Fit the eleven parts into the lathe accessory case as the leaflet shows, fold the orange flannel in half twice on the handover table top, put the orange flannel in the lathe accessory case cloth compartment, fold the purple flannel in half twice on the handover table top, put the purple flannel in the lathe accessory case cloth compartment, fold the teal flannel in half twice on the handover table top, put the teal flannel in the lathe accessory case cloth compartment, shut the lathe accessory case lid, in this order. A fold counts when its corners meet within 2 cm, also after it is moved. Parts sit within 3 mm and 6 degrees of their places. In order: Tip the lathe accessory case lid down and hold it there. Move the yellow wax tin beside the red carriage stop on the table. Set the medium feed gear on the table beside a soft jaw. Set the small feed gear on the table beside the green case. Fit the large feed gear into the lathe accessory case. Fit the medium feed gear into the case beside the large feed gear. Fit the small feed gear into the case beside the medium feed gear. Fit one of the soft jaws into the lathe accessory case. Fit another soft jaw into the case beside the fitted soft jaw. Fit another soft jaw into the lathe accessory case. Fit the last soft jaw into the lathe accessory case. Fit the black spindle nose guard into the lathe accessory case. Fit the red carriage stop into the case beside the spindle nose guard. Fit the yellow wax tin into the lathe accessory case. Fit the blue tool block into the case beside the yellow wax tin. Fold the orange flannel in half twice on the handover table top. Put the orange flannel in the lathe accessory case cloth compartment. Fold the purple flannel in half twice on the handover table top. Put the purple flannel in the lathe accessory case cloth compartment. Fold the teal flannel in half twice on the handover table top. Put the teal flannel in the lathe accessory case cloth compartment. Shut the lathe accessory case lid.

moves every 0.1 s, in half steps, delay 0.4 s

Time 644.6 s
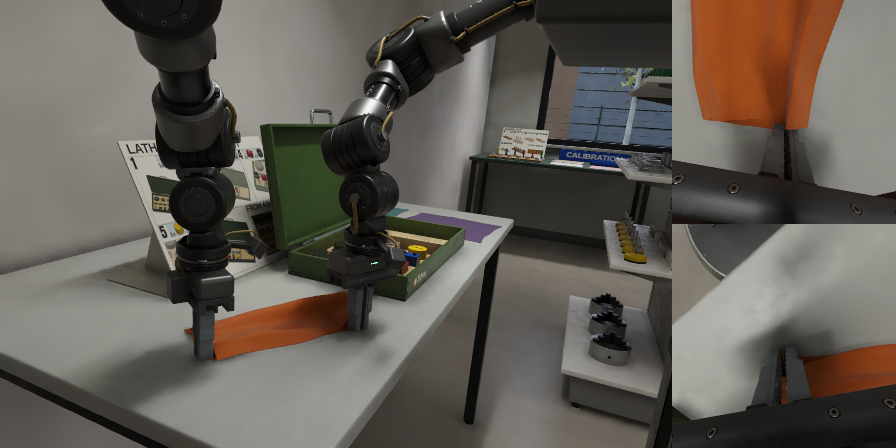C513 R519585437500600500424500435007e532477485 L464584408500600500552500415003e466470365

R504506503500500498495 L496506497498500502495
hold
hold
hold
hold
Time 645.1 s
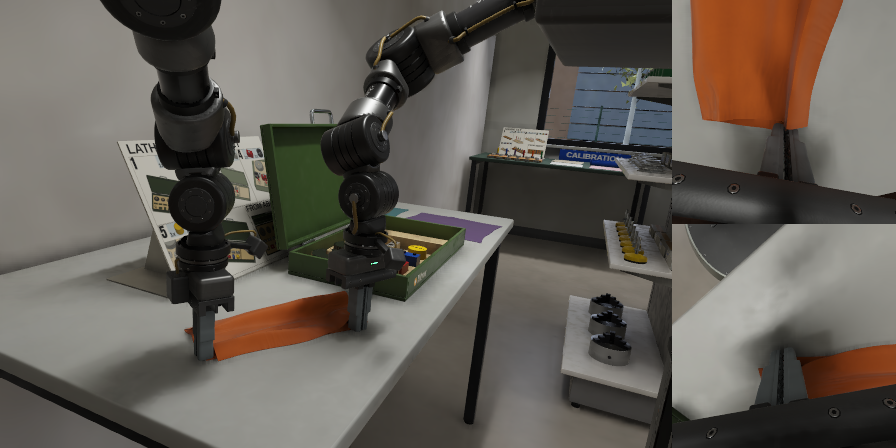C513 R519585437500600500424500435004e532477485 L464585408501600501552500415004e466470365

hold
R502496502 L497496495
R502486502 L497486495
R502478502 L496478497
R499474504500500500500 L496472499
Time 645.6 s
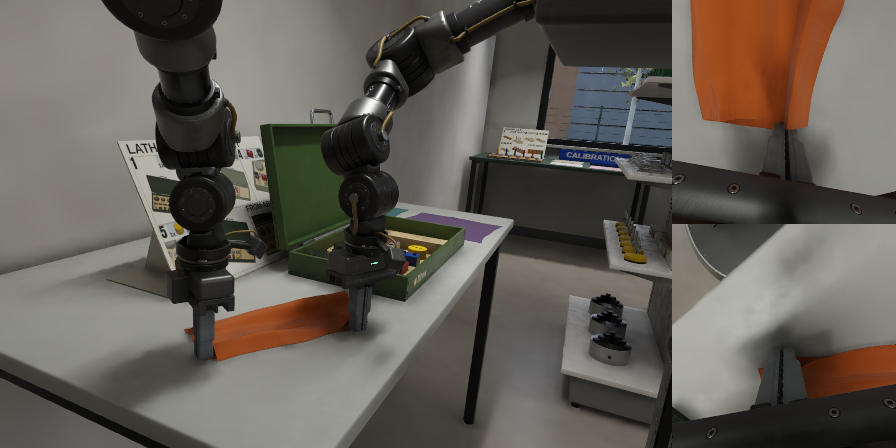C513 R519585437500600500424500435002e532477484 L464585408500600500552500415002e466470365

R488464514500496500500 L491464503500496500500
R474452526500492500500 L487456508500490500500
R464446533500488500500 L482452511500486500500
R460446532500488498500 L480450513500486500500
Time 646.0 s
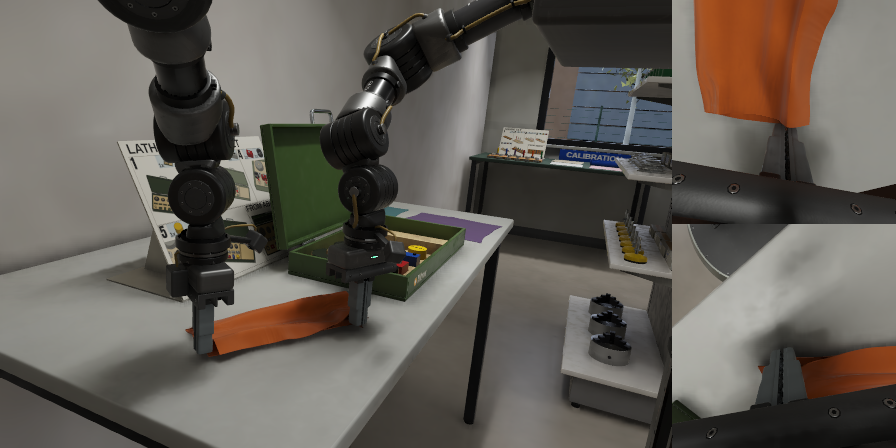C513 R519582437500600500424500435002e531476485 L464582408500600500552500415002e465469364

R459444530500488500500 L482450513500488500500
R461444530500488500500 L484450512498488500500
R462444533500488500500 L484452512500486500500
R462446533500488500500e490444513 L486452514500486500500
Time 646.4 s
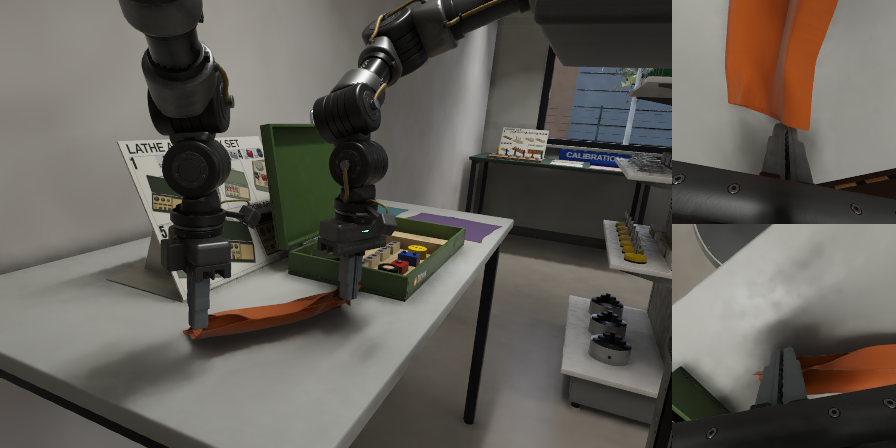C513 R514573442500600500427500432002e529468490 L462574409500600501557500418002e462463363

R461446530500488500500 L484452514500488500500
R461446530500488500500 L484452514500488500500
R461446530500488500500 L484452512500486500500
R462446533500488500500 L484450514500486500500
